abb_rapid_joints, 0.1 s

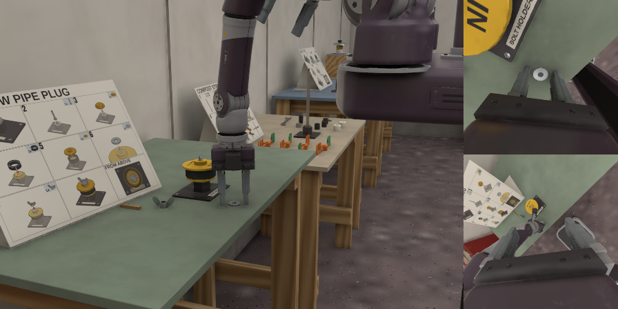R joints -4 -18 6 144 0 23 -136, 333 -169 397, 43 3 -90, -57 -76 -30, 94. L joints -33 74 -1 96 2 13 144, 394 -28 13, -2 1 -100, -92 -40 2, 42. Torso joints 866. Base. Camera -20 970 395, 37 -89 -25, -92 -38 -1
T_ROB_R: MoveAbsJ [-4.4,-18.3,5.9,143.9,-0.1,22.7,-135.9], vmax, fine, tool0;
T_ROB_R: g_MoveTo 94.0;
T_ROB_L: MoveAbsJ [-32.7,74.2,-1.3,95.8,1.7,12.5,144.4], vmax, fine, tool0;
T_ROB_L: g_MoveTo 41.8;
Set_torso [865.6];
Set_base [0.0,0.0,0.0];

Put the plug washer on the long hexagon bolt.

T_ROB_R: MoveAbsJ [-4.3,-18.1,5.9,143.8,0.0,22.7,-136.0], vmax, fine, tool0;
T_ROB_L: MoveAbsJ [-32.6,74.9,-1.2,95.3,1.8,12.2,144.2], vmax, fine, tool0;
Set_base [-0.1,0.0,0.0];
